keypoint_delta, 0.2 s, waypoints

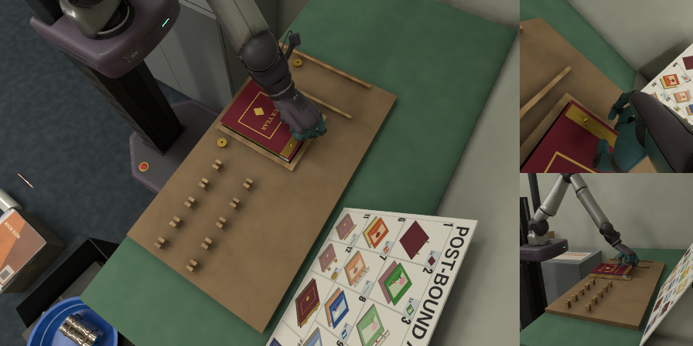R 74 644 344, -4 100 -7, 84 0 -54, 20, tips 17 22 106, 17 72 108, 6 44 74, -10 41 64, -22 40 57. Base. Camera 702, -4 94 34, 100 4 0

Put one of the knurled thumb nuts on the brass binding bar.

R500484500505499498497499503t500500500i500500500m500500500r500500501l501500501
